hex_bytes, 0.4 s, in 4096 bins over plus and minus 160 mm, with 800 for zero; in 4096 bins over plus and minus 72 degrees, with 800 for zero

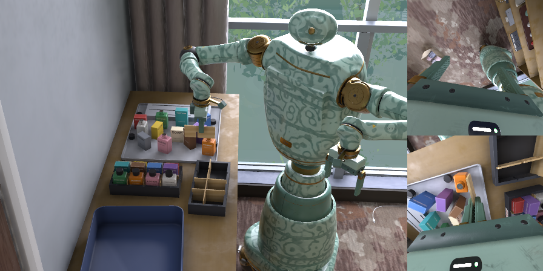R -10 1200 1772, -1 100 1, -10 1 -100, 3. L 456 1135 1360, 0 100 0, -65 0 76, 110. Base. Camera 1352, 0 57 82, 100 0 0

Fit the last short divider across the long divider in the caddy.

9F0C7880F803807818FF6800800800800800800000800800800
